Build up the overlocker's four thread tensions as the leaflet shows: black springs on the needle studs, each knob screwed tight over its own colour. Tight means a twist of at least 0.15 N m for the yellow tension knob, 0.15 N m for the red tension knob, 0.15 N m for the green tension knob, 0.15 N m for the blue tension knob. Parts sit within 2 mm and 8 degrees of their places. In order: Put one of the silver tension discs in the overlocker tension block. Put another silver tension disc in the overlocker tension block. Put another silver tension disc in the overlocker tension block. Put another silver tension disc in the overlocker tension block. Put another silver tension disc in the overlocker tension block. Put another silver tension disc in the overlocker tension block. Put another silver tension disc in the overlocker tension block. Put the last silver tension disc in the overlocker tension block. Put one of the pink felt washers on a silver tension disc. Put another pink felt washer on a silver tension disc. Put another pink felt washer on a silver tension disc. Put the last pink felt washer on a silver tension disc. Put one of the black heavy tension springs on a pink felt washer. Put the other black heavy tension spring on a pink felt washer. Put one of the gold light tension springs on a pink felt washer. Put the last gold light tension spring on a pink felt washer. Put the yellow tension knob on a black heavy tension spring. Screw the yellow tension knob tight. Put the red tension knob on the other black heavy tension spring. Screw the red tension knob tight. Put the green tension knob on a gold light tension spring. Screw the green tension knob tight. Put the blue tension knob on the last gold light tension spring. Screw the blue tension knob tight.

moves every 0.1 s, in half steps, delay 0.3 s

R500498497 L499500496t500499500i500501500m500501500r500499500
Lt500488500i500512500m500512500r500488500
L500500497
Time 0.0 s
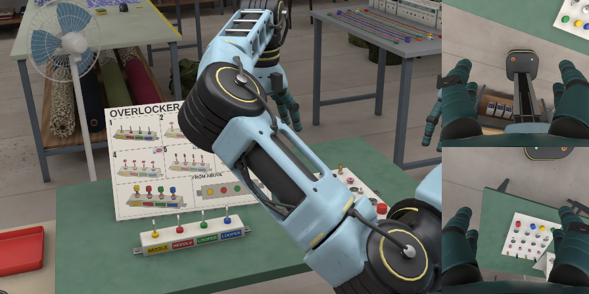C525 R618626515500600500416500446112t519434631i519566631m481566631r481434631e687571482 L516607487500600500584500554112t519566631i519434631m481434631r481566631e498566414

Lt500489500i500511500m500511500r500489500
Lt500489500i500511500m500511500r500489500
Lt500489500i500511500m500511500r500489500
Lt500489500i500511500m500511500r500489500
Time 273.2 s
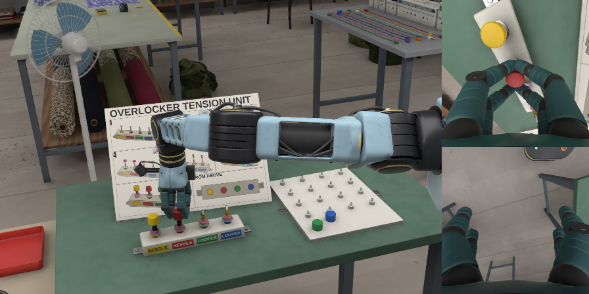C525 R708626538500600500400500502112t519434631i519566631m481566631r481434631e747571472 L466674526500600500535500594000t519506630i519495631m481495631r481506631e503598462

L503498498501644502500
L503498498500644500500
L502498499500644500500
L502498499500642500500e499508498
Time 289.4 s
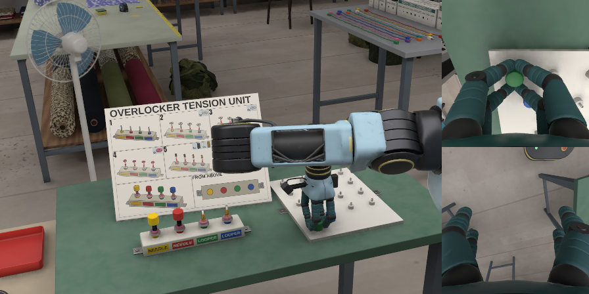C525 R708626538500600500400500502112t519434631i519566631m481566631r481434631e747571472 L549686532501600500474500597000t519505632i519493632m481492631r481505631e502609476

L410440497t500492496i500514493m500512495r500488494e502448440
L393450497t500491496i500515493m500513494r500487494
L387456496m500512494r500488494
L384462495
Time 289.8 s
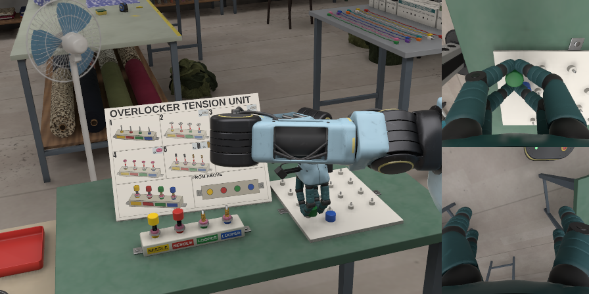C525 R708626537500600500400500502112t519434631i519566631m481566631r481434631e747571472 L540674532501600500474500597000t519505631i519493632m481493631r481504631e502599468

L383468496i500514493
L382478495
L380488496
L379496494
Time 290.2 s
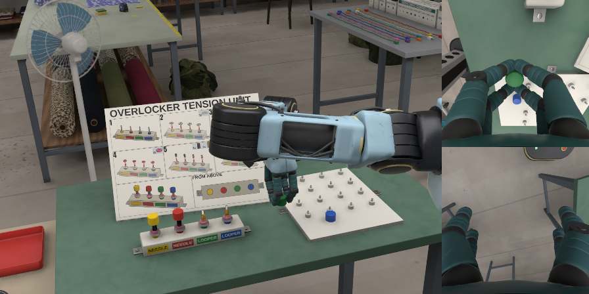C525 R708626537500600500400500502112t519434631i519566631m481566631r481434631e747571472 L522668531501600500474500597000t519505631i519494632m481493631r481504631e504593459

L380500496
L384504495
L393510497
L414516496
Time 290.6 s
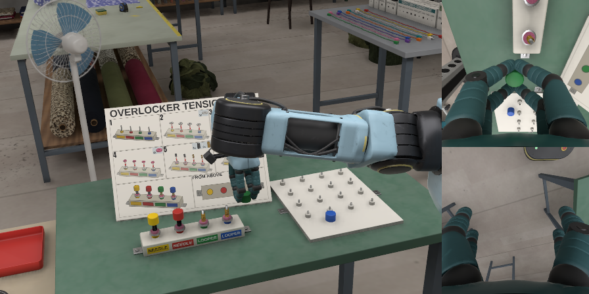C525 R708626537500600500400500502112t519434631i519566631m481566631r481434631e747571472 L498666531502600500474500597000t519505631i519494632m481493631r481504631e504591457

L441518495
L469514497
hold
hold
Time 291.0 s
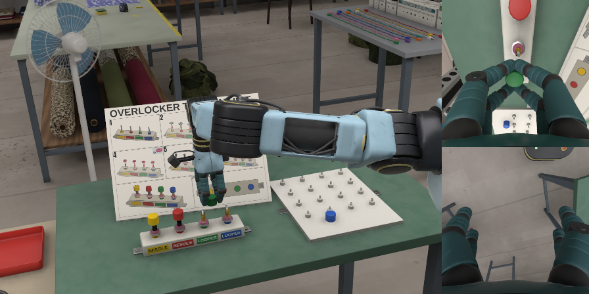C525 R708626538500600500400500502112t519434631i519566631m481566631r481434631e747571472 L482668531502600500474500597000t519505631i519494632m481493631r481504631e503593460

L502498499500498503500
hold
hold
hold
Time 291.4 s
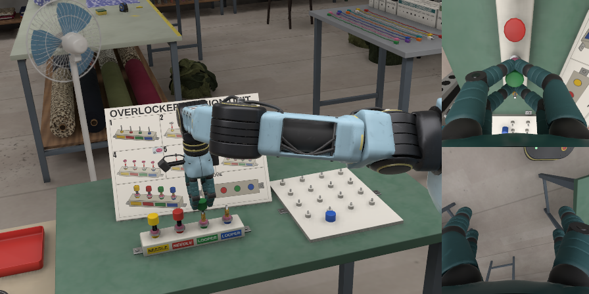C525 R708626538500600500400500502112t519434631i519566631m481566631r481434631e747571472 L480669531501600500474500597000t519505631i519494632m481493631r481504631e503594460

hold
hold
L503498498
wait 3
L502502499
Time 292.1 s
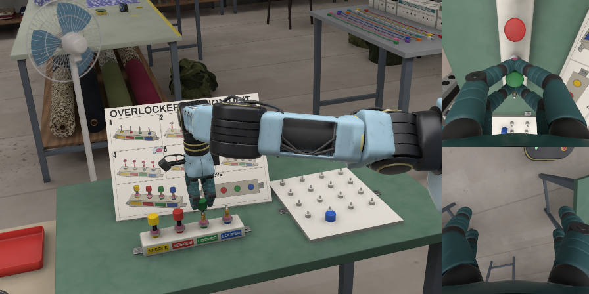C525 R708626538500600500400500502112t519434631i519566631m481566631r481434631e747571472 L480669531500600500473500596000t519505631i519494632m481493631r481504631e503594460

L502504499
L502508499
L500508497
L500508497
L502508496
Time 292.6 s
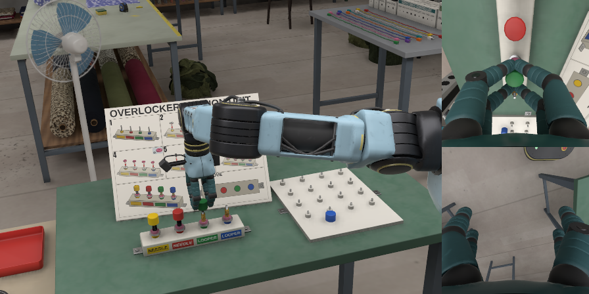C525 R708626538500600500400500502112t519434631i519566631m481566631r481434631e747571472 L480670531500600500473500596000t519505631i519494632m481493631r481504631e503594461

L503508498
L503508498
hold
Lt500492496i500513494m500510495r500489494
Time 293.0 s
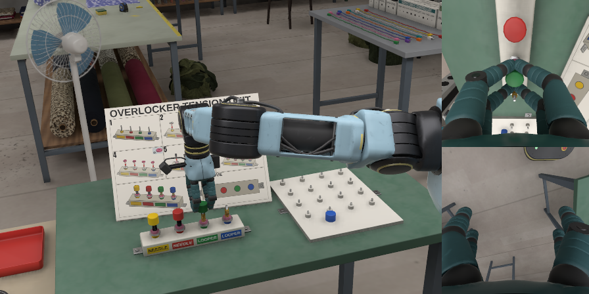C525 R708626538500600500400500502112t519434631i519566631m481566631r481434631e747571472 L480672531500600500473500596000t519505631i519494632m481493631r481504631e503594461

Lt500493497i500511495m500508496r500491496
Li500512495m500509496r500490495
Lt499492496i500513494m500511495r500489494
L500498497500508500500t499491495i500515492m500513494r500487493
L500498497500544500500
L502500496502584499500t500492496i500513493m500511495r500489494e499506496
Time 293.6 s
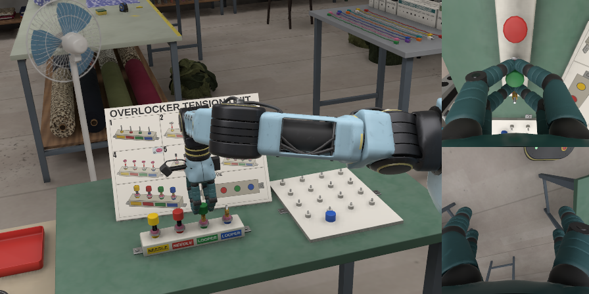C525 R708626538500600500400500502112t519434631i519566631m481566631r481434631e747571472 L480673531500600500474500596000t519505631i519494632m481493631r481504631e503594461

L502500496502614499500t500493497i500511495m500509496r500491496
L503498498501626502500t500492497i500513494m500510495r500489495
L503498498501630502500t500493497i500512495m500511495r500488494
L503498498501630502500i500513493m500513494r500486493
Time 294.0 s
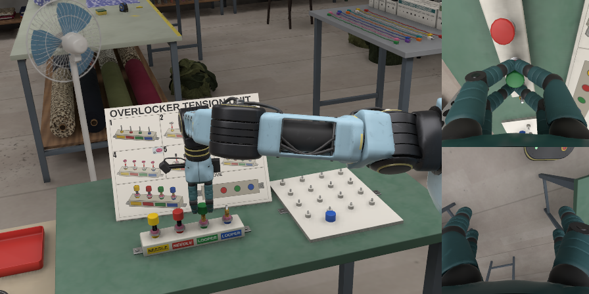C525 R708626538500600500400500502112t519434631i519566631m481566631r481434631e747571472 L480673530501600500524500597000t519503630i519495631m481493631r481505631e503595461

L500498497500630500500t500492496i500514493
L500498497500630500500
L500498497500630500500m500512494e499508496
L500498497500630500500t500491496
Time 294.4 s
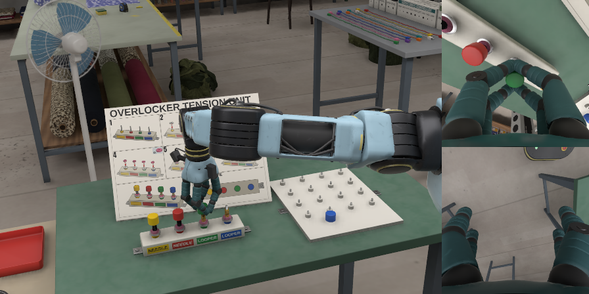C525 R708626538500600500400500502112t519434631i519566631m481566631r481434631e747571472 L480673530500600500586500551000t519503630i519495631m481493631r481505631e503595461

L500500497500632500500t500492496
L500500497500632500500
L502498499500632500500i500514493r500487493
L502498499500626500500
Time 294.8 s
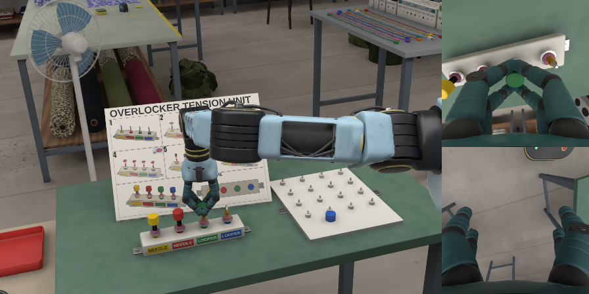C525 R708626538500600500400500502112t519434631i519566631m481566631r481434631e747571472 L480673530500600500599500483000t519503630i519495631m481493631r481505631e503596460

L502500499500606500500
L502500499500578500500t499491496
L502498499500544500500i500516492
L502498499500520500500
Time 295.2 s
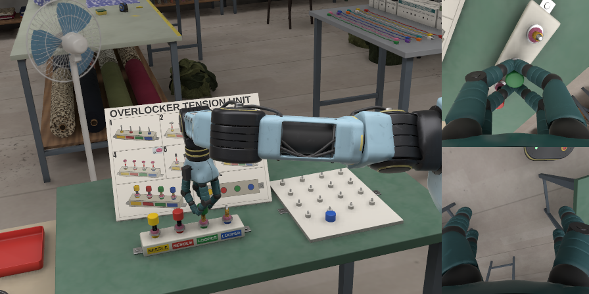C525 R708626537500600500400500502112t519434631i519566631m481566631r481434631e747571472 L480673530500600500555500416000t519504631i519493632m481493631r481505631e503596460

Lt500493497i500512494m500508496r500490495
hold
hold
L502498499500458500500t500495498i500511495m500507497r500492496
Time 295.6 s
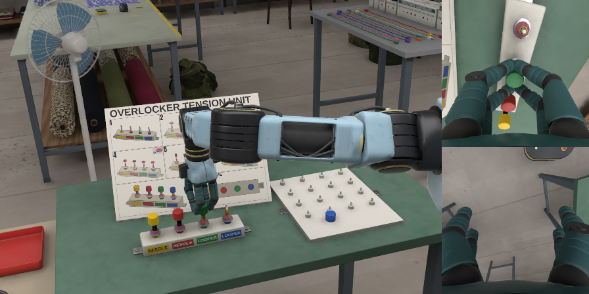C525 R708626538500600500400500502112t519434631i519566631m481566631r481434631e747571472 L480673530500600500543500410000t519504631i519493632m481493631r481505631e503596460

L502498499500414500500t500501499i500504497m500501498r500499498e500502497
L502498499500378500500t500508500i500496499m500495500r500507500
L502498499500364500500t500510500i500493499m500493500r500510500
L502498499500358500500m500494501
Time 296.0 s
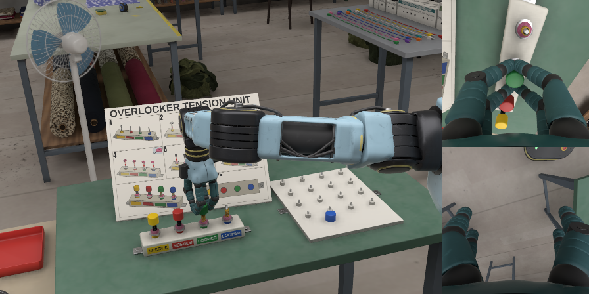C525 R708626538500600500400500502112t519434631i519566631m481566631r481434631e747571472 L480673530500600500561500421000t519505631i519493632m481492631r481505631e503596461

L500498497500356500500i500495500r500507500
L500500497500356500500r500503500e500500497
L500498497500358500500
L502498499500358500500
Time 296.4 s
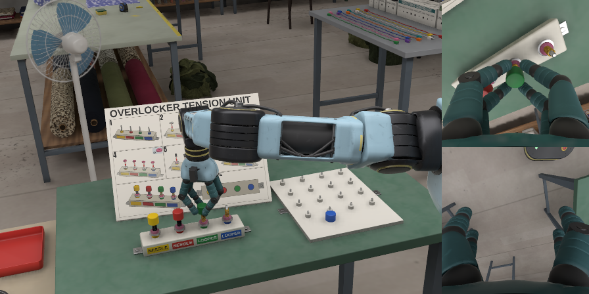C525 R708626538500600500400500502112t519434631i519566631m481566631r481434631e747571472 L480673530501600500600499494011t519514631i519486631m481486631r481514631e503596461

L502498499500358500500
L503498498500356500500
L502498496498356501500
L500498497498356501500e500502500
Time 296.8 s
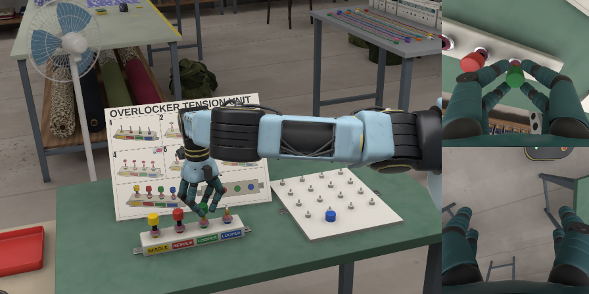C525 R708626538500600500400500502112t519434631i519566631m481566631r481434631e747571472 L480673531501600500560499580013t519515631i519485631m481485631r481515631e503595461

L500500497500358500500
L502500499500358500500
L502498499500358500500
L502498499500356500500
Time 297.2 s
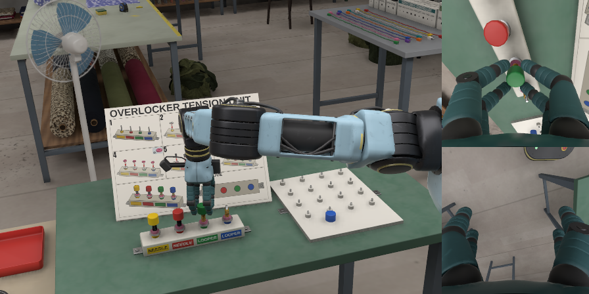C525 R708626538500600500400500502112t519434631i519566631m481566631r481434631e747571472 L480673530500600500477500597013t519515631i519485631m481485631r481515631e503595461

L500498497500356500500
L500498497500356500500e499504498
L500498497499358498500
L502498499500358500500
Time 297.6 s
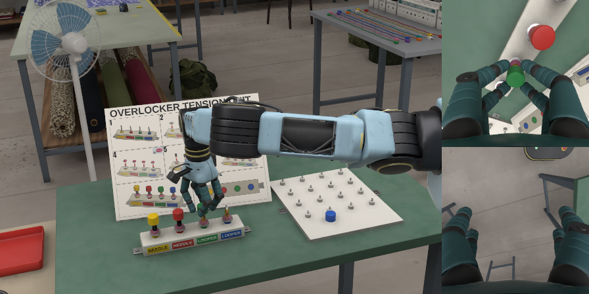C525 R708626538500600500400500502112t519434631i519566631m481566631r481434631e747571472 L480673530500600500410500544013t519515631i519485631m481485631r481515631e503594461

L502500499500358500500
L502498499500356500500
L502498499500356500500
L500498497500356500500
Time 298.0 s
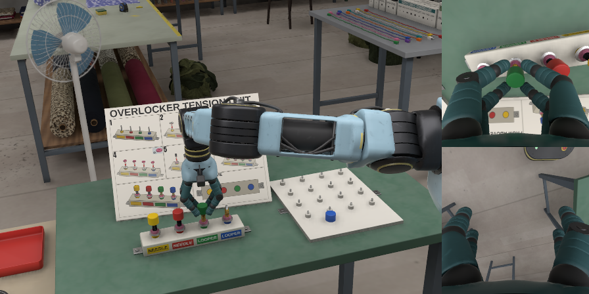C525 R708626537500600500400500502112t519434631i519566631m481566631r481434631e747571472 L480673530500600500405500470013t519515631i519485631m481485631r481515631e503594461

L500498497500362500500t500495500i500505500m500505500r500496500
L502498499502386499500
L502498499502418499500t500495500i500505500m500505500
L502498499502454499500t500495500i500505500m500505500r500496500
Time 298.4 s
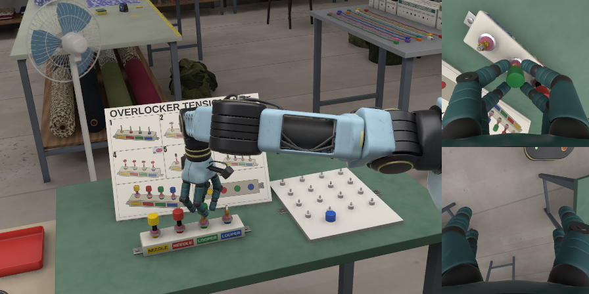C525 R708626538500600500400500502112t519434631i519566631m481566631r481434631e747571472 L480673530500600500471500404009t519512631i519487631m481487631r481514631e503593462

Lt500495500i500505500m500505500r500496500
Lt500495500i500505500m500505500r500496500
Lr500496500
Lm500501500r500496501
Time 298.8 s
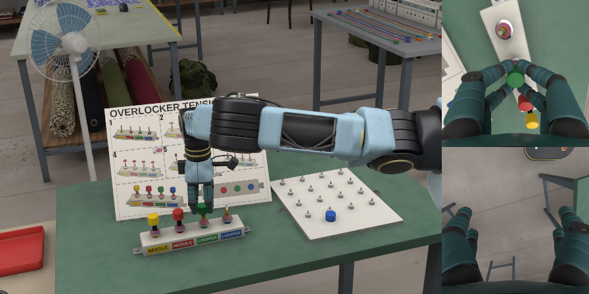C525 R708626538500600500400500502112t519434631i519566631m481566631r481434631e747571472 L480673530500600500499500400000t519507631i519492631m481492631r481510631e503592462

L502500496500508500500t500497498i500504498m500504498r500498499
L502500499500542500500t500494497i500509496m500509496r500494497e499508498
L502500499500584500500t500495498i500508497m500508497r500495497
L502498499500618500500t500495498i500508496m500508496r500494497
L502498496500634500500t500494498i500509496m500508497r500493497
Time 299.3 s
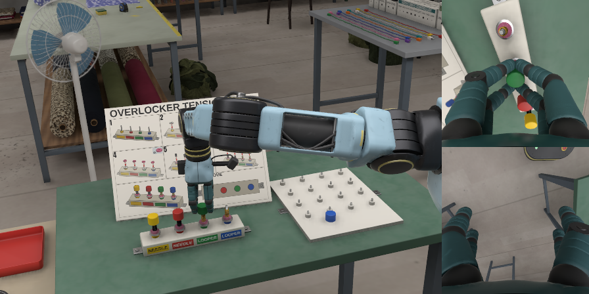C525 R708626538500600500400500502112t519434631i519566631m481566631r481434631e747571472 L480673530500600500496500400000t519506631i519493632m481493632r481507631e503592462

L502498496501640502500t500493497i500511495m500509496r500491496
L502498499501642502500t500492496i500512494m500510495r500490495
L502498499501644502500i500513494m500512494r500489495e497512500
L502498499500644500500t500491496i500515493m500513493r500488494
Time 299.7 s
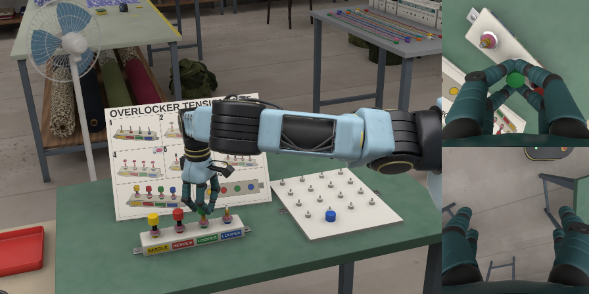C525 R708626538500600500400500502112t519434631i519566631m481566631r481434631e747571472 L480673530501600500432501426000t519505631i519493632m481495631r481508631e503593461

L500498497500642500500
L500498497501642502500
L502498499501642502500
L502498499501644502500
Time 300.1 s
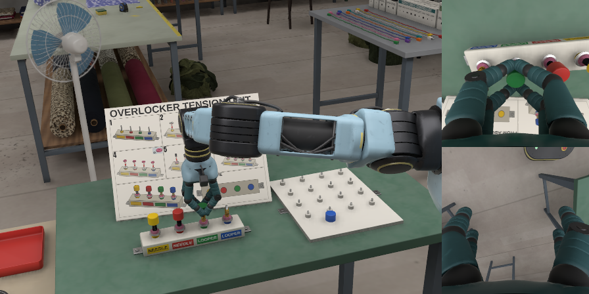C525 R708626537500600500400500502112t519434631i519566631m481566631r481434631e747571472 L480673530501600500400501505000t519504631i519493632m481496631r481507631e503595461

L502498499501644502500
L502498499501644502500
L502498499500642500500e499510496
L502498499500642500500
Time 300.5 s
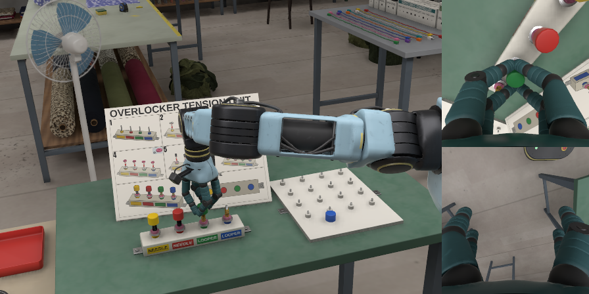C525 R708626537500600500400500502112t519434631i519566631m481566631r481434631e747571472 L480673530500600500440500580000t519504631i519493632m481496631r481507631e503595461

L502498499500642500500
L502500496501644502500
L503498498503644500500
L502498499500642500500
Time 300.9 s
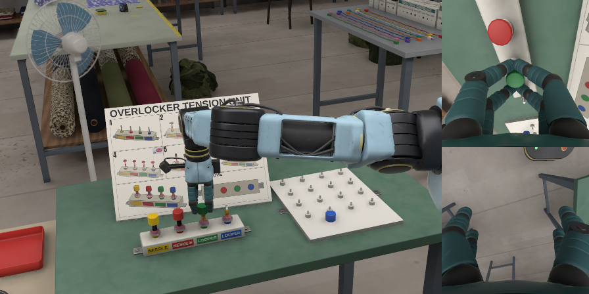C525 R708626538500600500400500502112t519434631i519566631m481566631r481434631e747571472 L480673530500600500523500597000t519504631i519493632m481496631r481507631e503596461

L502498499500642500500r500488494
L502498499500642500500
L503498498500644500500
L500498497500644500500e499508498
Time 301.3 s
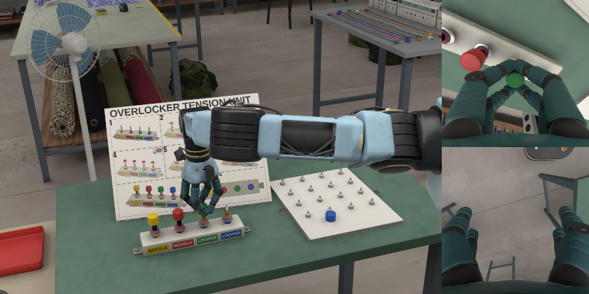C525 R708626538500600500400500502112t519434631i519566631m481566631r481434631e747571472 L480673530500600500594500535000t519504631i519493632m481496631r481507631e503596461

L502500499500642500500
L502498499500638500500
L503498498500614500500
L502498499500582500500
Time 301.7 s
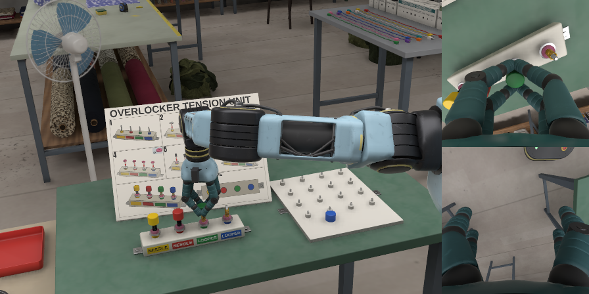C525 R708626538500600500400500502112t519434631i519566631m481566631r481434631e747571472 L480673530500600500592500460000t519504631i519493632m481496631r481507631e503596460

L502498499500546500500
hold
Lt499493496i500513494m500510495r500489495
Lt499494497i500511495m500508496r500491496
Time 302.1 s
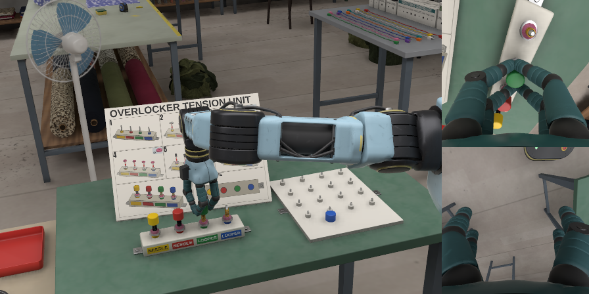C525 R708626538500600500400500502112t519434631i519566631m481566631r481434631e747571472 L480673530500600500549500413000t519504631i519493632m481496631r481507631e503596460

hold
L503498498500494500500
L503498498500458500500t500498498i500507496m500504497r500495497
L502498499500416500500t500505499i500499498m500496499r500502499
